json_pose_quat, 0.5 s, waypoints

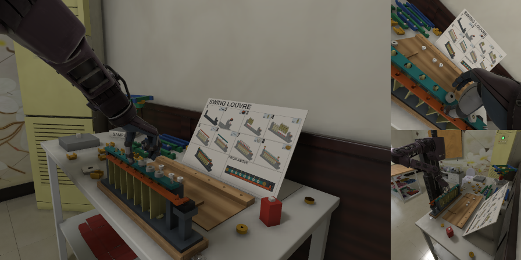R 392 -290 936, -1 0 -100, 100 0 -1, 42, tips 12 12 104, 20 67 106, 5 67 105, -8 34 55, -18 33 49. Base. Camera 107 -790 1143, 66 71 -23, 74 -68 2
{"arm": {"position": [0.392, -0.290, 0.936], "rotation": [0.003, -0.708, -0.706, 0.002], "gripper": 0.042, "thumb": [0.012, 0.012, 0.104], "index": [0.020, 0.067, 0.106], "middle": [0.005, 0.067, 0.105], "ring": [-0.008, 0.034, 0.055], "little": [-0.018, 0.033, 0.049]}, "base": [0.000, 0.000, 0.000]}

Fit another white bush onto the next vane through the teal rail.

{"arm": {"position": [0.364, -0.290, 0.941], "ring": [-0.008, 0.034, 0.054], "little": [-0.017, 0.032, 0.050]}}
